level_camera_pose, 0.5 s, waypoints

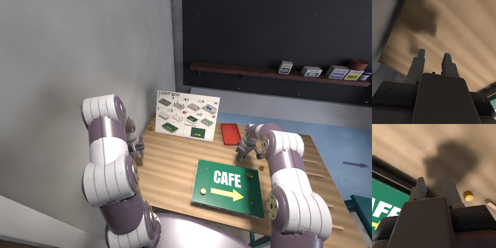R 318 729 472, 0 100 0, 82 0 57, 35. L -259 681 454, 0 100 1, 97 0 25, 35. Base. Camera 796, 0 70 72, 100 0 0
R580682368500600500582500557035 L435670363500600501597500525035 B500500500

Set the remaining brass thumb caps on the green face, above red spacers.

R580683368500600500582500557035 L435670364500600500597500526035 B555523362
